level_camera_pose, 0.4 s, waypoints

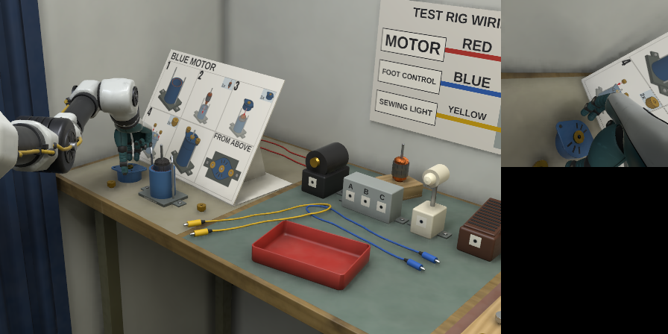R -283 574 1435, 0 100 0, 6 0 100, 72, tips 15 3 124, 24 90 126, 6 91 126, -10 40 66, -21 39 60. Base. Camera 1477, 1 38 93, 100 -2 0
R429644609500600500506500600072t500500500i500500500m500500500r500500500l500500500 B500500500

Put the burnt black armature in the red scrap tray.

R434623603500600500524500597056t500507500i499494500m500492500r500501500l500499500
